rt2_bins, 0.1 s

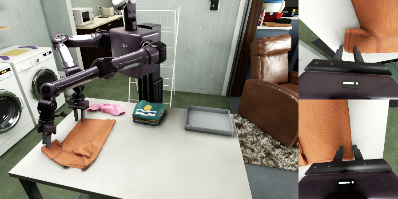R 471 -54 824, 23 14 -96, 50 -86 0, 32. L 695 7 825, 31 3 -95, 1 100 3, 33. Base. Camera 876 901 1513, -63 -59 -51, -67 74 -1

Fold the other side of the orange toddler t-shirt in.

0 127 128 127 128 128 128 181 128 128 126 128 128 128 179 128 128 128
